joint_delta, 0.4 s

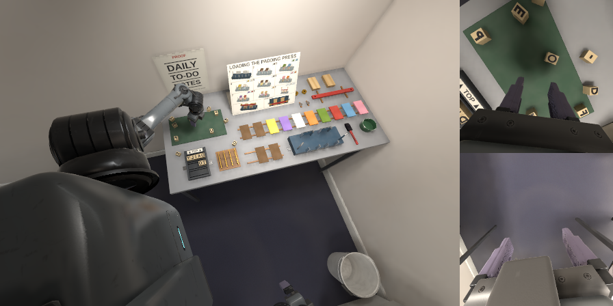R joints -23 13 -13 121 53 -99 -36, 275 -281 986, 0 0 -100, 0 -100 0, 94. L joints -13 32 33 67 -59 -63 -25, 225 632 881, -13 15 -98, 76 65 -1, 46. Torso joints 661. Base. Head 66 69. Camera 183 51 1769, 15 33 -93, 91 -41 0

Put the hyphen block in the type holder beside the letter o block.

R500501500500500500500500 L577638391350560598312500 B500500500
